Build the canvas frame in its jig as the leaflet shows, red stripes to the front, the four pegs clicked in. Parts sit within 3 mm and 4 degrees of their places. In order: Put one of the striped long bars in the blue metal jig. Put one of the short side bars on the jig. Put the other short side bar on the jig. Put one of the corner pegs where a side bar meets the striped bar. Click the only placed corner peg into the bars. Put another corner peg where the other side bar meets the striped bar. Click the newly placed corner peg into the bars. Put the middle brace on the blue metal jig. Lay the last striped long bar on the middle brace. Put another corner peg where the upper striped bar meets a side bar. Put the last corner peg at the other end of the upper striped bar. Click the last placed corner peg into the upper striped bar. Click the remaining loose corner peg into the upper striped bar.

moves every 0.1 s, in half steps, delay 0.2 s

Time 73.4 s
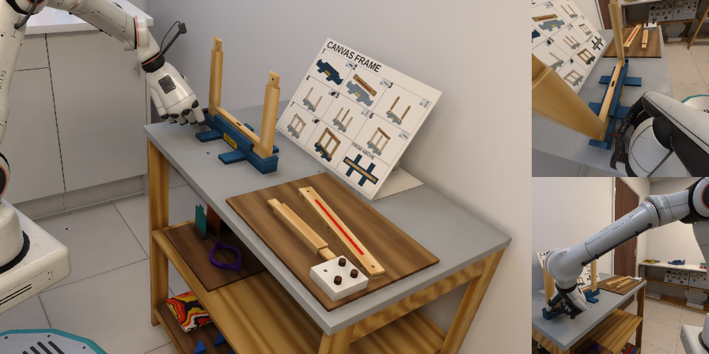C532 R467661582534576555547537420001t523550654i526580657m509564588r485561579l469560572e393557484

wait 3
R507498502498504501500
R515500506498508501500
R516500508
R512498506t501506498i501494497
R508496501t501505498i501495497
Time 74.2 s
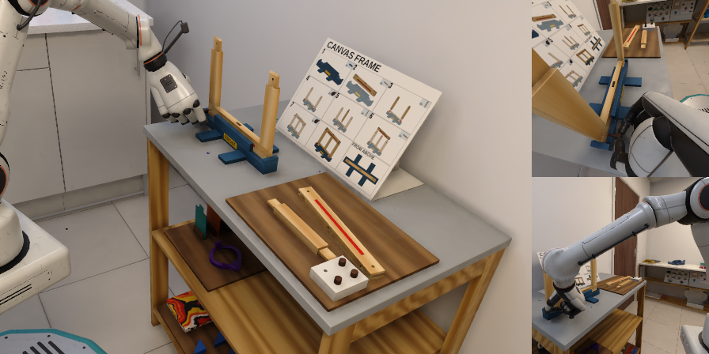C532 R469662583536577553544536418001t523550654i526580657m509564588r485561579l469560572e394559486

hold
hold
R499498498i501495498
hold
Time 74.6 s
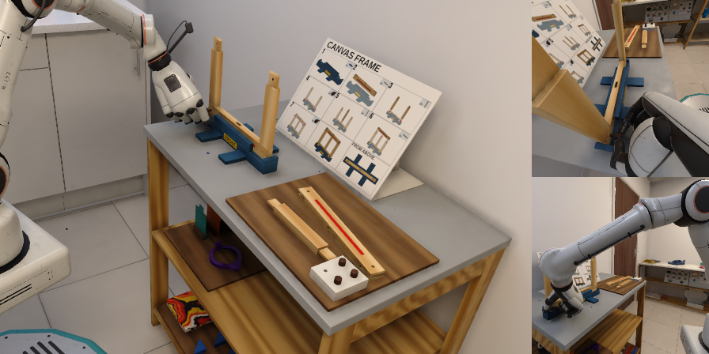C532 R471662583536577553544537418001t523550654i526580656m509564588r485561579l469560572e395560487

hold
hold
Rt501507497i501492496m500500502r500500501l501500501
R502498499t501510496i502490494m500500501
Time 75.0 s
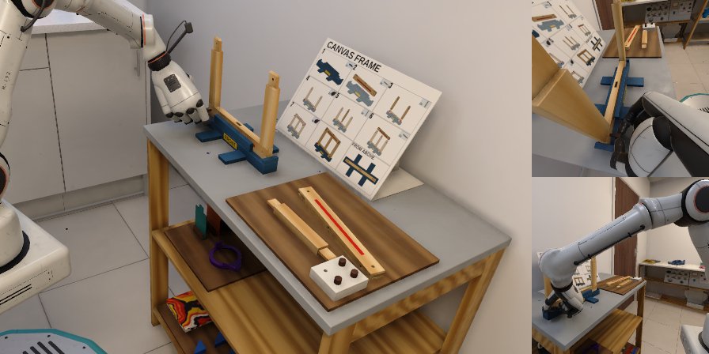C532 R471662584536576554544537418001t523550654i526580657m509564588r485561579l469560572e395560487

R503498500t501511496
R504498502i502489494r500500499
R504498502t502511496l500500499
R506498501t502512495i502488494
R507498502t503514494i503486493r500501499
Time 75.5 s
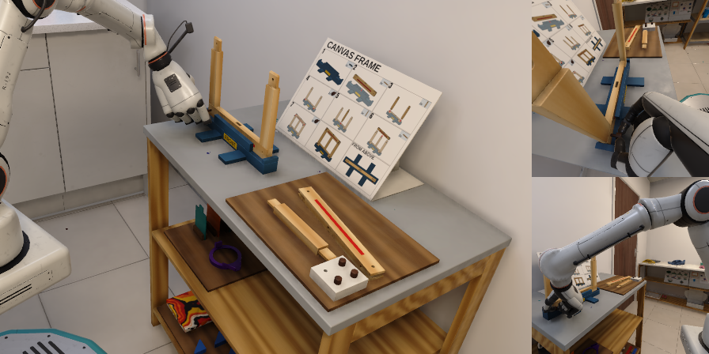C532 R471662584536576553544537418000t523551654i526580656m509564590r486561580l469560573e395560487

R507498502t503516493i503484491
R505498503t504518492i504482490
R503498500m500500499
R500496497t503513495i503486493m500501498r499501499l500500499
